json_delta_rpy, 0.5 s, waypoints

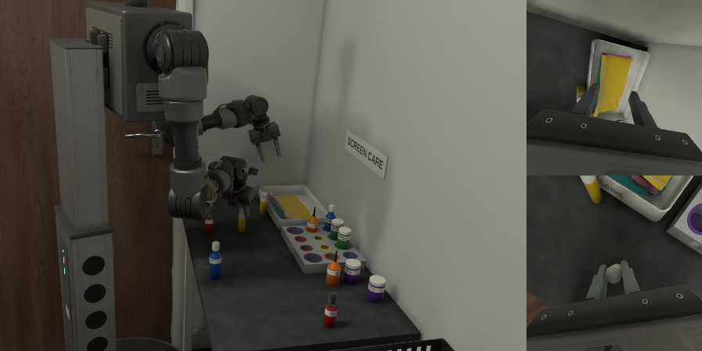R 411 -17 68, 37 20 -91, 49 -87 0, 24. L 621 154 199, 33 -10 -94, 89 -29 35, 55. Base. Camera -414 -1382 797, 51 78 -34, 85 -52 7

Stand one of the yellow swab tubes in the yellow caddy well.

{"right": {"position": {"x": 0.3, "y": 0.2, "z": 15.4}, "rotation": {"roll": 0.0, "pitch": -0.1, "yaw": 0.0}, "grip": 0.19}, "left": {"position": {"x": 0.1, "y": -0.1, "z": -0.1}}}
